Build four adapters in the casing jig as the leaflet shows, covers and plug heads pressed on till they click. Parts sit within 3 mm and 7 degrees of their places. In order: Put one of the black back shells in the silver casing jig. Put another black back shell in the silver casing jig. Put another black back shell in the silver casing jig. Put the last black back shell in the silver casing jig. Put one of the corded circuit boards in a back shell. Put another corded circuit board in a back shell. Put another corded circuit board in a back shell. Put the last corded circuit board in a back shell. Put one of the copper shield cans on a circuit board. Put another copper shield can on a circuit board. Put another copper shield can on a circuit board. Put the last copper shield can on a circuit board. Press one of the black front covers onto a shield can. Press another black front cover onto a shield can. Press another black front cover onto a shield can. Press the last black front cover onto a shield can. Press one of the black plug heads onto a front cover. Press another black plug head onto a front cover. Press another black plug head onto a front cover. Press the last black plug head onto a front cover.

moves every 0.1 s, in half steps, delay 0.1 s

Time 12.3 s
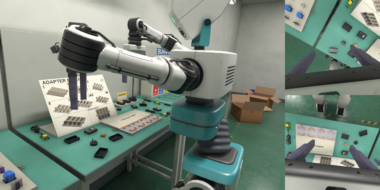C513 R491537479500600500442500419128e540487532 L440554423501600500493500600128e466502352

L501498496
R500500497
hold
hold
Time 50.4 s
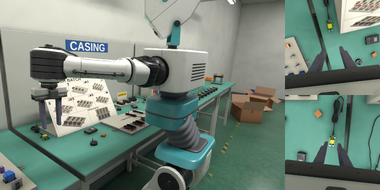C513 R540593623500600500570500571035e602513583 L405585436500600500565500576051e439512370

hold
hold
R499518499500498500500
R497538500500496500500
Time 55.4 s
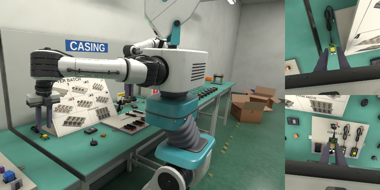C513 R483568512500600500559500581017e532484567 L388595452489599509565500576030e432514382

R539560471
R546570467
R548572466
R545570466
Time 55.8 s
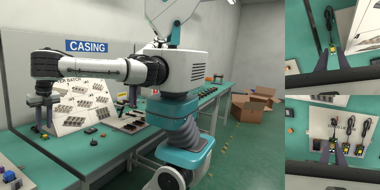C513 R492581505500600500559500580017e529487566 L388595452489599509565500576030e432514382

R541562470
R530546479
R518526487
R508512494
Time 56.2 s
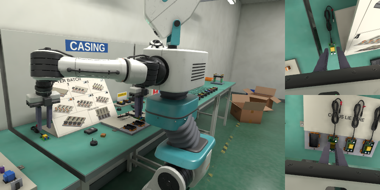C513 R499593500500600500559500580017e523492564 L388595452489599509565500576030e432514382

hold
hold
R500498500
R500500500 L500502500
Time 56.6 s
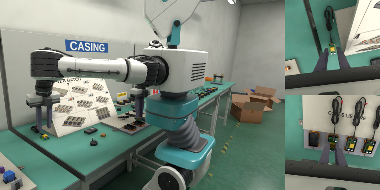C513 R500594499500600500559500581017e522493563 L388595452489599509565500576030e432514382

R500512500 L499514499
R500522500501498499500 L499526499500498500500
R500520500e491504494 L500532500
R500512500 L500530500
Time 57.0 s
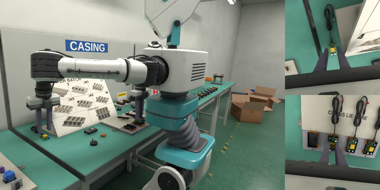C513 R500597499501600500559500581017e521495563 L388599451489599509564500576030e432515382

R500508500 L500526500
R500510500 L501520499
R499512501 L500512500
R500514500
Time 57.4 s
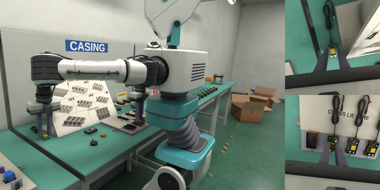C513 R500599499500600500559500581017e520495562 L388604451489599509564500577030e432517383

hold
hold
hold
R499500501500500500522 L500500500500500500482
hold
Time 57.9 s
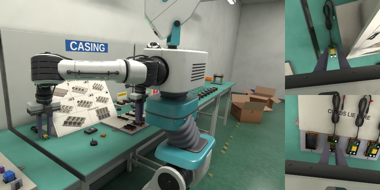C513 R500601499500600500559500581017e519496562 L388605451489599509564500577030e432517383

R500500500
hold
hold
hold
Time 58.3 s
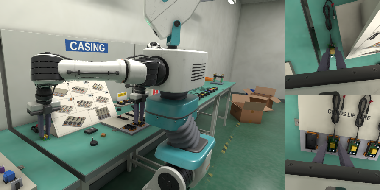C513 R500601499500600500559500581039e520496562 L388604451489599509564500577017e432517383

R500490500 L500492500
R500470500 L500478500e503486497
R503448511500492500500 L500454500
R507428530500478500500 L500426500
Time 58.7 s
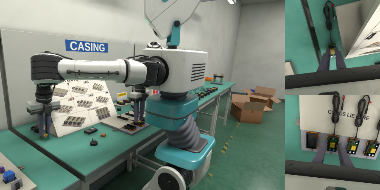C513 R500598499500600500559500581039e521495562 L388603451489599509564500577017e432516383

R513436558500460500500 L501408499
R520464588500442500500 L501402501
R526488607500428500500e608510570 L500404500
R528498617500420500500e618518563 L500406500
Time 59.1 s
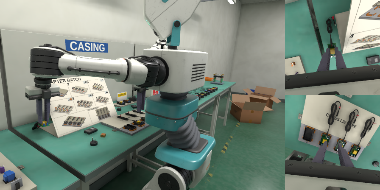C513 R503586511500600500534500594039e536490573 L388584451489599509564500577017e433511381

R528500620501418499500 L500420500
R529502621501418499500 L500444500
R528502623501420499500 L500468500
R528500623503420500500 L500488500
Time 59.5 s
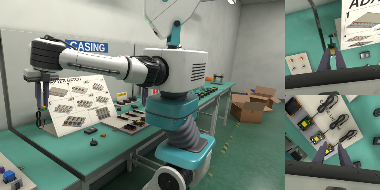C513 R509585537500600499475501597039e563496585 L388567451489599509564500576017e434506381

R528500623503418500500e599526505
R528500626503418500500
R526500624501418499500
R528502623501418499500
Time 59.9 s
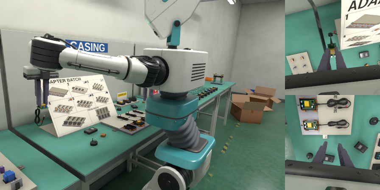C513 R515585564499600499424500565039e586503586 L388566451489599509564500577017e434506381

R528500620503420500500
R523500613503424500500
R519500592503438500500
R512500562503458500500e501496499
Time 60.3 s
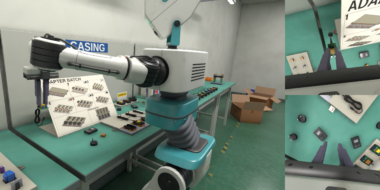C513 R521585589499600499401499512039e596509585 L388566451489599509564500577017e434506381

R506500534503476500500e497496500
R500498514503490500500e493498501
hold
hold
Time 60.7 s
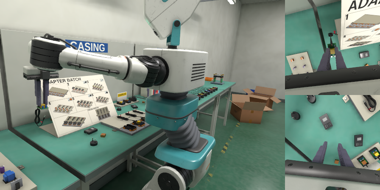C513 R523586598500600499400499491039e597509585 L388566451489599509564500577017e434506381

hold
B495500500
B483500500
B470500500
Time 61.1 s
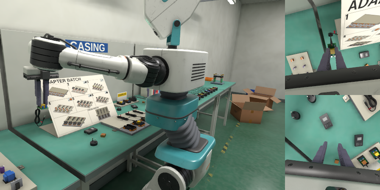C513 R523586598500600500400500491039e597508584 L388566451489599509564500577017e434506381

B465500500
B470500500
B485500500
hold
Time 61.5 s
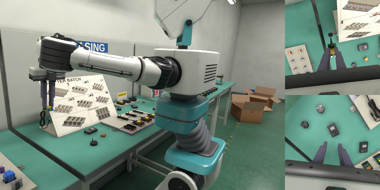C513 R534585589499600500400499491039e608508577 L399565443489599509564500577017e445506373

hold
hold
hold
hold
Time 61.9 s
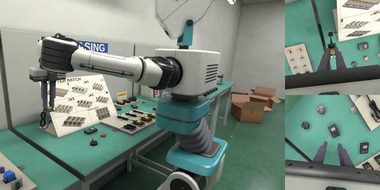C513 R534586589500600500400500491039e608508576 L399566443489599509564500577017e445506373

hold
R492500514 L507482496
R480500531503500500500 L518460490
R462500558507500499500 L535434484
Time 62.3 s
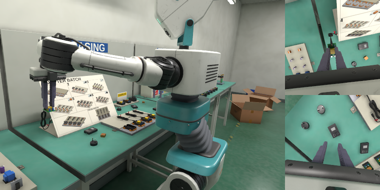C513 R534585591500600500400500491039e607508577 L400564443489599509564500576017e445505372

R448500584508500500500 L551424477500498500500
R437502601510500501500 L572442473
R433510608511500503500e405494508 L592472470500498497500
R433528605513500501500 L607490477
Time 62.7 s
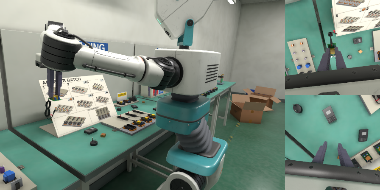C513 R523586607500600505400500491039e593506579 L411551438488599509564501577017e449504366

R438544597513500501500 L619498493500498497500
R455544571510498501500 L618500523e504488499
R473534544507498501500 L609500552e486470531
R489518523506500503500 L593500580500498497500e469456565
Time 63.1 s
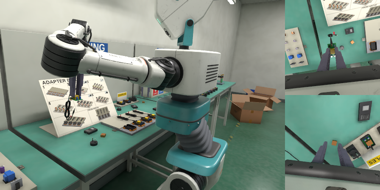C513 R511593626500599512400501490039e573510579 L435549437488599509562500578017e453505360

L574502601500498497500e462446592
R499500501 L557502616500498497500e463446615
L545502620e471452623
L542502623501498499500e481460625
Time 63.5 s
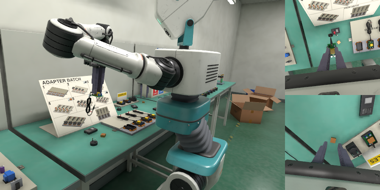C513 R509595629499599514400500490039e571512578 L451549457488599508561501579017e446494379

L540500621e494466626
L543500613503498500500e502474617
L543502602e509480605
L543502582503498500500e515484585
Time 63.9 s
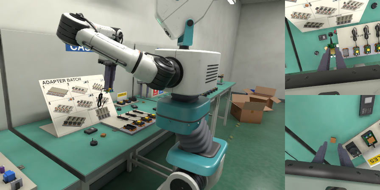C513 R509595629499599514400500490039e571512578 L460549482489599507560501580017e444486406

L541502561
L533504538
L526512520
L521528501
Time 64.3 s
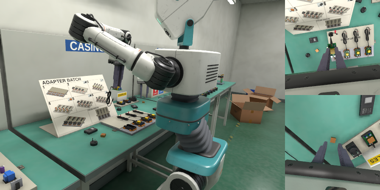C513 R509595629498599514400500490039e571512578 L468550495488599508559501581017e447483421

L523548489
L528566480
L531578477
L534582474e492524509
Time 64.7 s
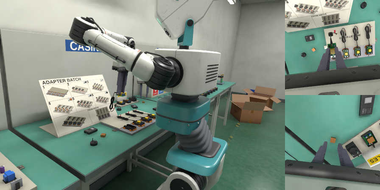C513 R509595629498599514400500490039e571512578 L474560494489599508559500581017e446486422

L534582474e493524513
L535582476e493526516
L535582476
L532578476
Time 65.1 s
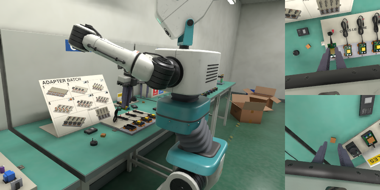C513 R509595629498599514400500490039e571512579 L481578488488599508559500580017e444492425

L528568480
L520548486
L511528491
L504512496
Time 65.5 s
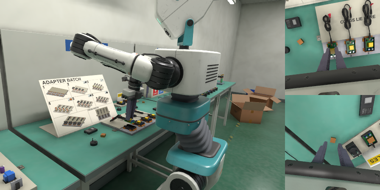C513 R509595629498599514400500490039e571512578 L487592484489599508559500581017e444499430

L501502499
hold
hold
hold
